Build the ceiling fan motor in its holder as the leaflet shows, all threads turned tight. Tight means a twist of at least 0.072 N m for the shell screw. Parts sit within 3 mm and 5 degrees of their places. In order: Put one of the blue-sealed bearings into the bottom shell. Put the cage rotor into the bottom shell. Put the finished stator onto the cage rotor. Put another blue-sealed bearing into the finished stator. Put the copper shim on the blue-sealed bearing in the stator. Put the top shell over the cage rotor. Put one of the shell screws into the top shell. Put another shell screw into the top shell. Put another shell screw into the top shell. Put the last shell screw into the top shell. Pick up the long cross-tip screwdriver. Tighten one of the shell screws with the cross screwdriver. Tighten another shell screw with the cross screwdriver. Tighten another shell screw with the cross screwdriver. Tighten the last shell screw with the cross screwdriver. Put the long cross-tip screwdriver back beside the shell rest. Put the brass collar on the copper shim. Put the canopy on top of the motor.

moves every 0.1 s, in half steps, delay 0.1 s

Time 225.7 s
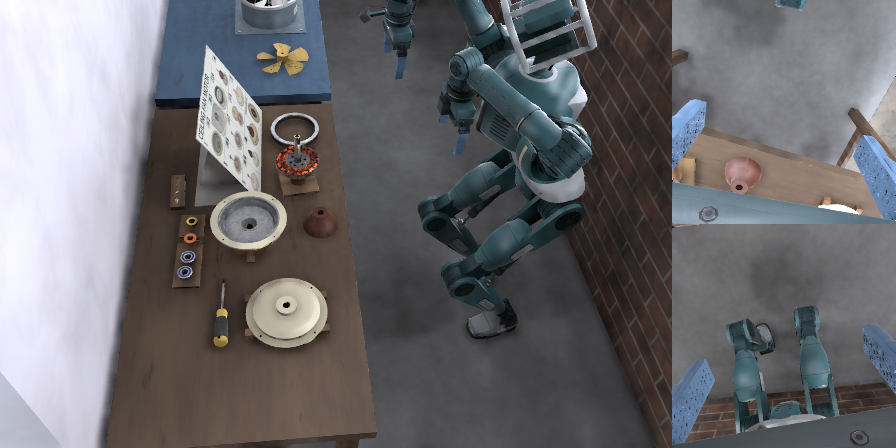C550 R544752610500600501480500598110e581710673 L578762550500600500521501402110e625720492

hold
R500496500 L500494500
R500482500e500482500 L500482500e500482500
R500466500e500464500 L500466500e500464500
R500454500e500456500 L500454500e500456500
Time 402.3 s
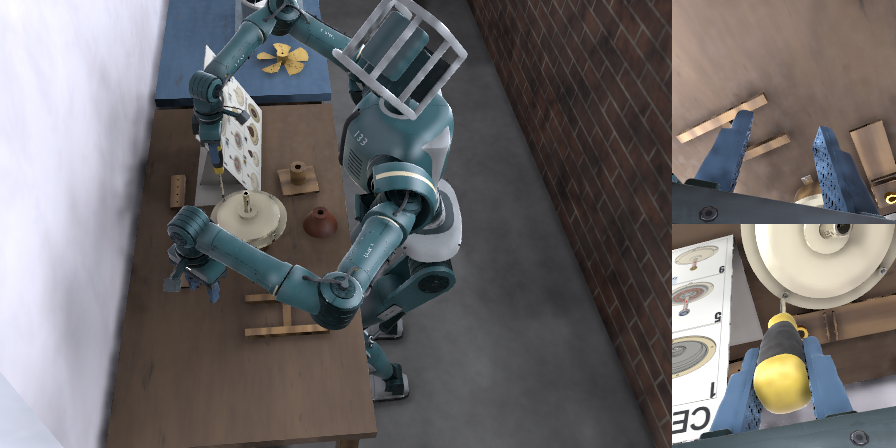C550 R430780545500600500518500402028e470715609 L438776437500600501417500556046e507739411

R501500496502388501500
R501500496502388501500
R501500496500388500500
R501500498500388500500
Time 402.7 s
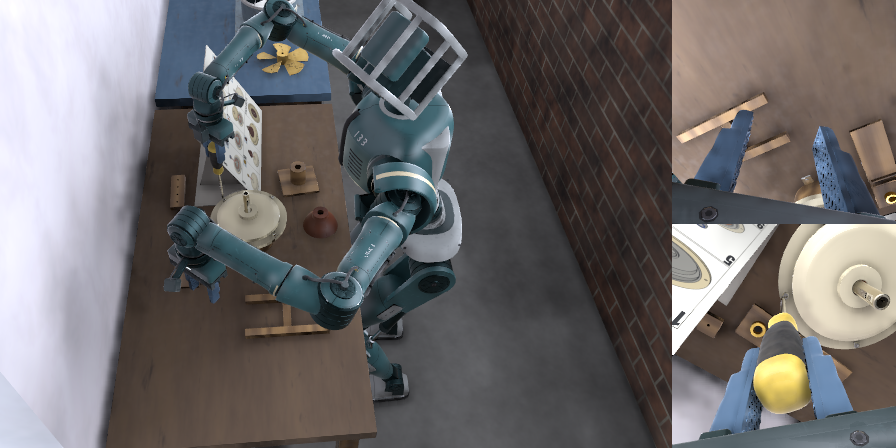C550 R430780544500600500587501450028e468720609 L438775437500600501417500556046e507739411

R501500498500388500500e495514504
R504500498500388500500
R505498496500388503500
R504500498502388501500
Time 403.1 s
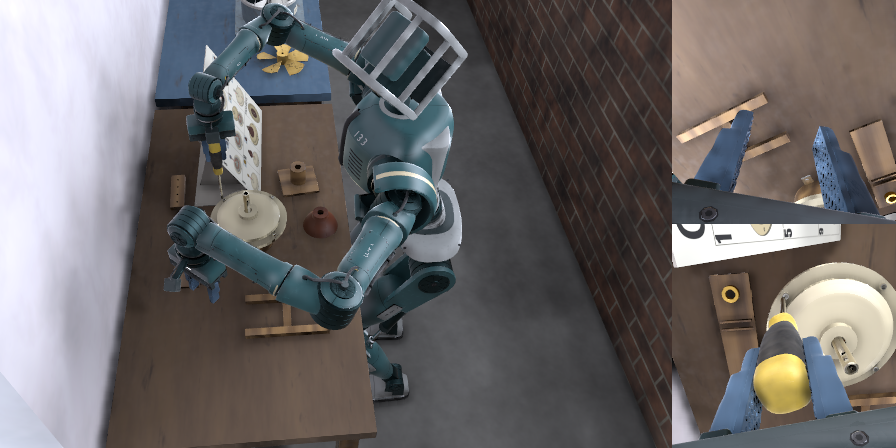C550 R431780544500600500594500533028e466724610 L438775437500600501417500556046e507739411

R503500500502388501500
R504500501500390500500e497512505
R506500502500390500500
R503500502500388500500
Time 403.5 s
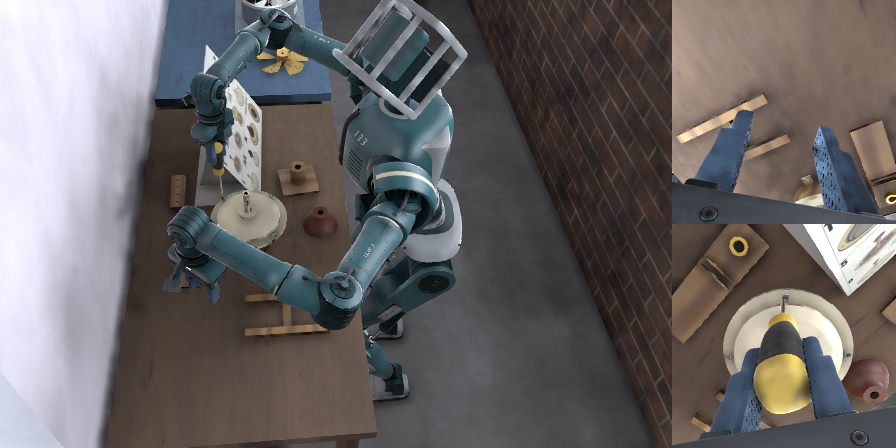C550 R432780544500600500538500593028e465727611 L438775437500600501417500556046e507739411

R503500502502388501500
R503500502502388501500
R502500504502396501500e499508504
R500500503500436500500
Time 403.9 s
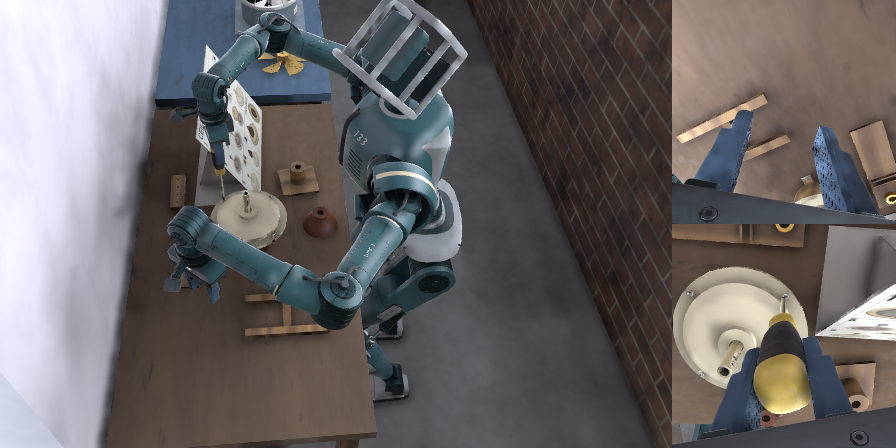C550 R432780544500600500455500589028e464731612 L438776437500600501417500556046e507739411

R500498500500478500500
R500498500500496500500
hold
R500502500
R501508498
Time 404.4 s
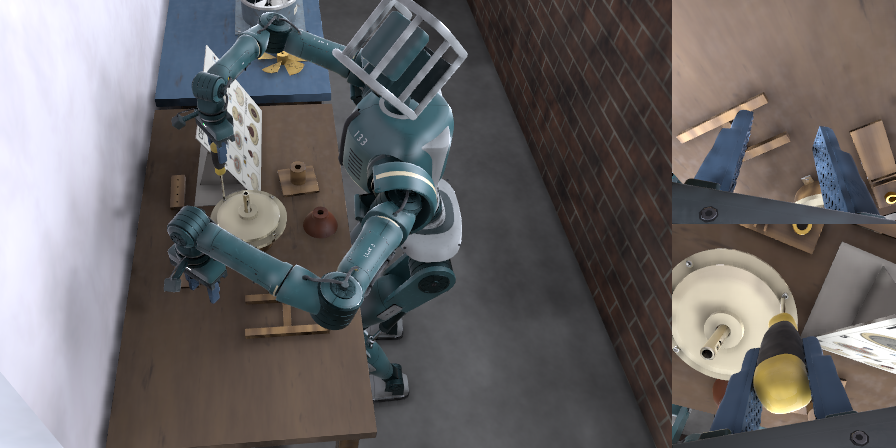C550 R432780545500600500439500579028e464731612 L438776437500600501417500556046e507739411

R500512497500506500500
R500508497500538500500
R498510496500572500500
R498510496498586499500
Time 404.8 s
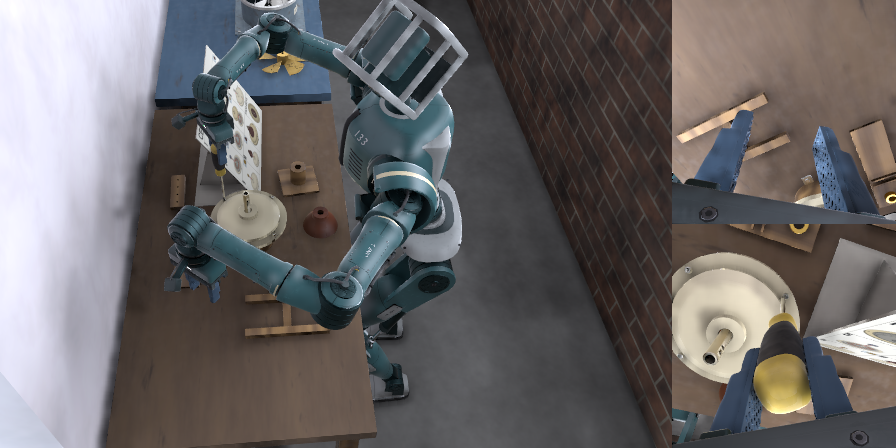C550 R433780544500600500449500586028e464732612 L438775437500600501417500556046e507739411

R497510498498588499500e502488497
R497510498498588499500
R497510498498590499500
R497508498498590499500
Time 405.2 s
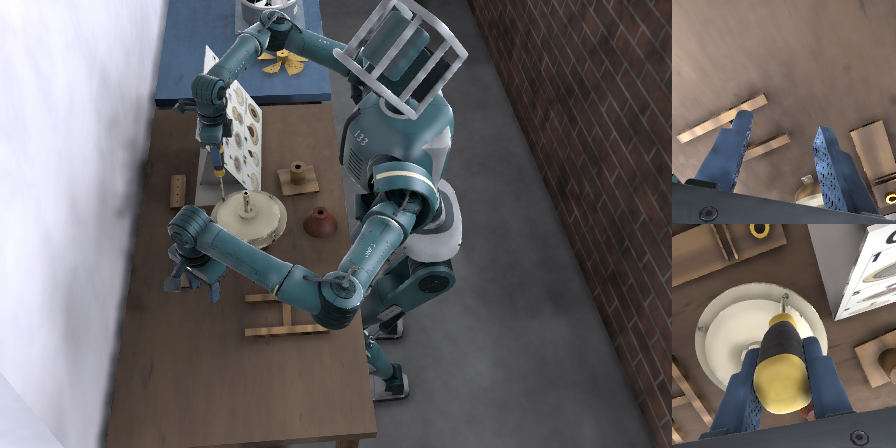C550 R432781544500600500512500599028e464729611 L438775437500600501417500556046e507739411

R496508499498588499500
R496508499498588499500
R496508499498590499500
R496508499500590500500e506486499
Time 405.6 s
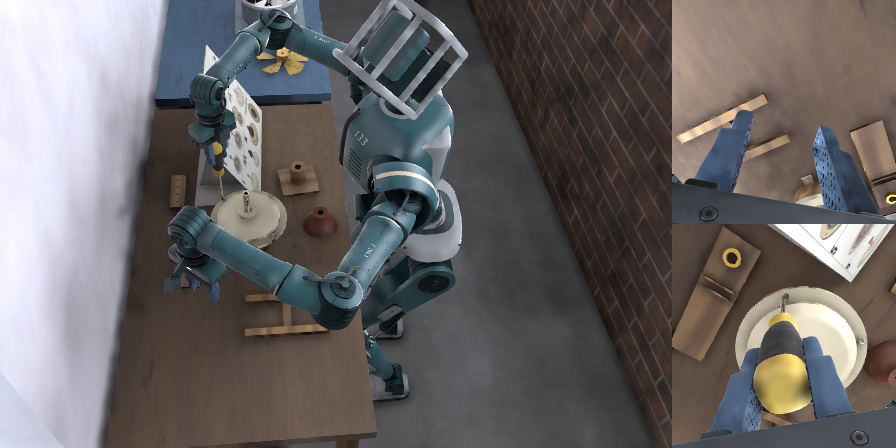C550 R431781543500600500571500570028e465727610 L438776437500600501417500556046e507739411

R497508500500590500500e505484496
R497508500498590499500e504488498
R497508500498588499500
R497508500498588499500
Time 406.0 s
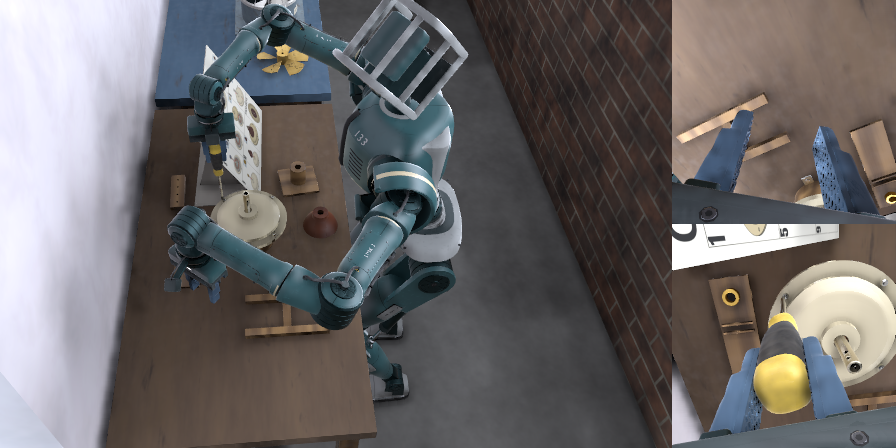C550 R431781544500600501600500510028e466724610 L438776437500600501417500556046e507739411

R499508502498590499500
R499508502497590500500
R499508502497588500500
R499508504498588499500e507484497
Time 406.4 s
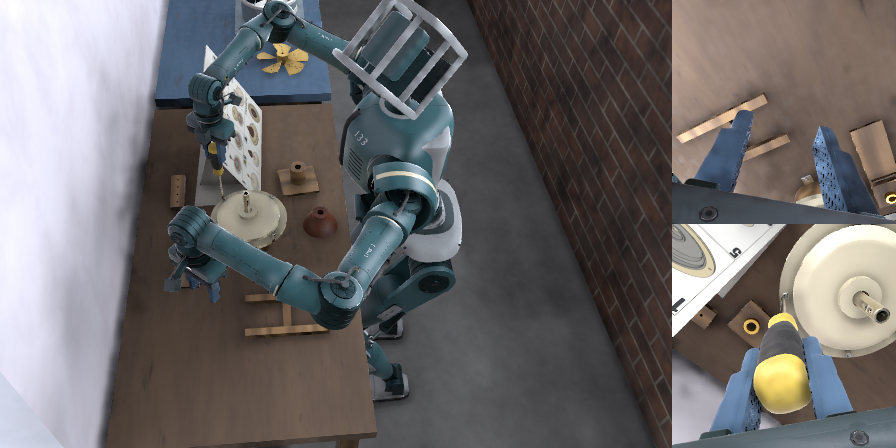C550 R430781544500600501588500453028e467721609 L438775437500600501417500556046e507739411

R499508504498590499500e508480496
R500508503501590498500
R503508502501588498500
R503508502500588497500
